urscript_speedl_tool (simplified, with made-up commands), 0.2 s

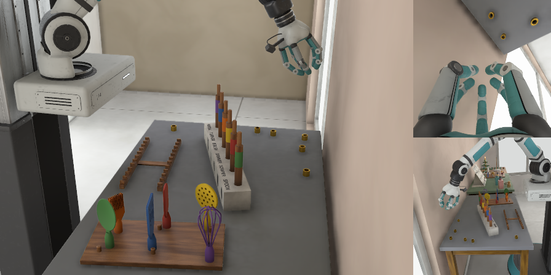R 308 424 1475, 48 87 -8, 27 -6 96, 33, tips 0 -25 147, 23 -8 146, 15 20 147, -15 20 147, -23 -7 146. Base. Camera 669, 0 41 91, 100 0 0

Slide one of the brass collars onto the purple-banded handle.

speedl(in_tool([0.120, 0.013, 0.064, 0.01, 0.18, 0.00]), a=5)
rq_move(201)
set_thumb([0.000, 0.000, 0.000])
set_index([0.000, 0.000, 0.000])
set_middle([0.000, 0.000, 0.000])
set_ring([0.000, 0.000, 0.000])
set_little([0.000, 0.000, 0.000])
set_base([0.000, 0.000, 0.00])
